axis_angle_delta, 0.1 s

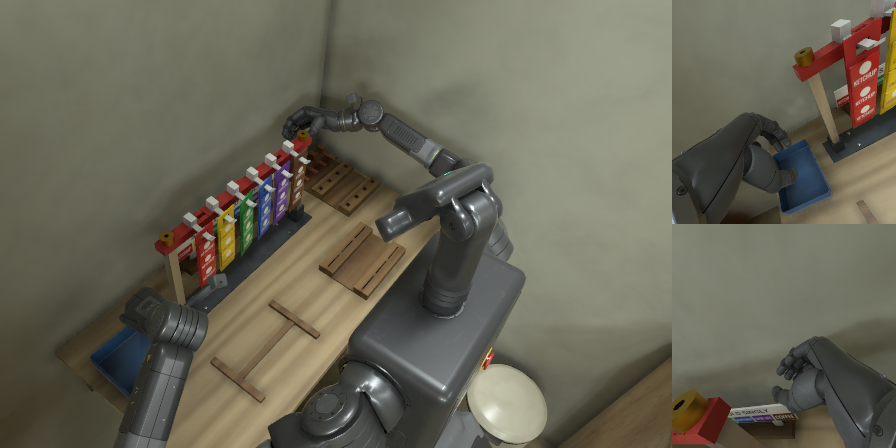R 604 -381 231, 27 83 -49, 96 -25 11, 17, tips 15 31 124, 21 62 125, 4 63 125, -12 64 122, -28 66 109. L 452 200 215, 13 -17 -98, -99 0 -14, 31, tips 15 -23 125, 24 -70 125, 6 -70 125, -10 -40 66, -22 -39 59. Base. Camera -53 493 1127, 32 -59 -74, -80 -58 11

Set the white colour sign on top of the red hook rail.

right position: 0.3 0.6 -1.0; rotation: 0.97 -0.04 -0.22 9.3; gripper: 1.9; thumb: 0.0 -0.1 0.0; index: 0.0 0.2 0.0; middle: 0.0 0.1 0.1; ring: 0.0 0.1 0.0; little: 0.0 0.1 0.0
left position: 0.0 0.0 0.0; thumb: 0.0 0.0 0.0; index: 0.0 0.0 0.0; middle: 0.0 0.0 0.0; ring: 0.0 -0.1 0.0; little: 0.0 0.0 0.0
base: 0.0 0.0 0.0
